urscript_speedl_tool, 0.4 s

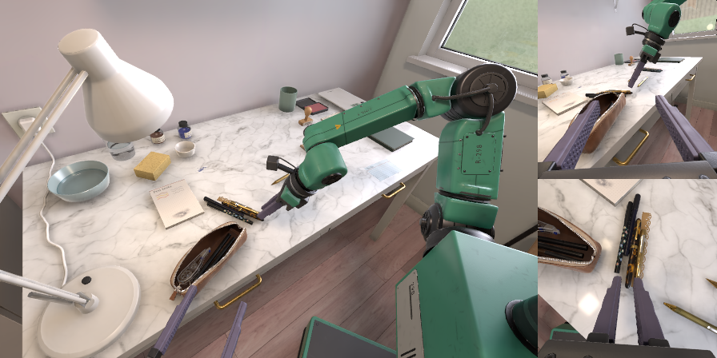R 27 492 399, -48 86 16, 34 2 94, 17. L -56 433 150, 27 7 96, 96 0 -27, 80. Camera 539, 5 68 73, 100 -8 0

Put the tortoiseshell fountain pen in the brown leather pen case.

speedl(in_tool([-0.007, 0.006, -0.002, -0.12, -0.05, 0.13]), a=5) # right
rq_move(201) # right
speedl(in_tool([0.000, 0.000, 0.000, 0.00, 0.00, 0.00]), a=5) # left
rq_move(0) # left
